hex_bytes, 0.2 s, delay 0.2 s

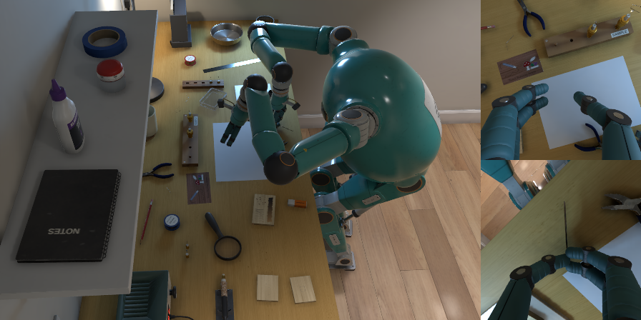R 156 1279 1389, 0 100 0, -55 0 -84, 0, tips 0 4 134, 12 15 135, -12 14 135. L -24 1161 1192, -35 94 4, 26 6 96, 38, tips 0 28 146, 12 -27 147, -12 -27 147. Base. Camera 1294, 1 73 68, 100 -1 0

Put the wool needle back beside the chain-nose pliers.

80180080E800800800FFF800800800800800800800800800800800800800800800B1A800800800800800800800800800800800800
